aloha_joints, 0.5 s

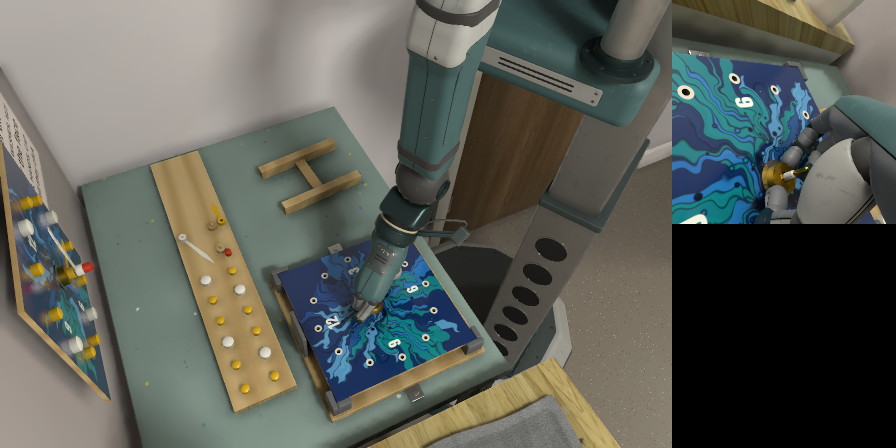R joints -85 67 113 -37 -8, 92 478 37, 8 0 -100, -2 100 0, 10, tips 17 28 106, 18 64 108, 7 43 72. Torso joints 868. Base. Camera -119 861 840, 35 -48 -80, -81 -59 -1
[-1.483, 1.167, 1.972, -0.649, -0.133, 0.11, 0.017, 0.028, 0.106, 0.018, 0.064, 0.108, 0.007, 0.043, 0.072, 0.868, 0.000, 0.000, 0.000]

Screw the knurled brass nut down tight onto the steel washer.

[-1.450, 1.207, 2.002, -0.773, 0.437, 0.00, 0.018, 0.035, 0.104, 0.019, 0.057, 0.105, 0.007, 0.043, 0.070, 0.868, 0.000, 0.000, 0.000]
